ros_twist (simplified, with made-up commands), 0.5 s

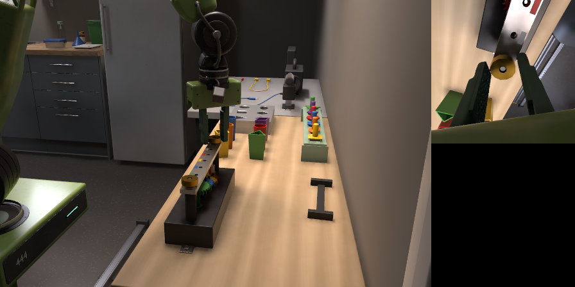R 545 170 116, 0 0 -100, -84 -55 0, 36. Base. Camera 718 -699 426, -18 93 -33, 98 19 0

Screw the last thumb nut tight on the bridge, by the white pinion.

twist: {linear: {x: 0.000, y: 0.001, z: 0.000}, angular: {x: -0.01, y: 0.00, z: 1.32}}
gripper: {position: 0.000}
cmd_vel: {linear: {x: 0.000, y: 0.000}, angular: {z: 0.000}}
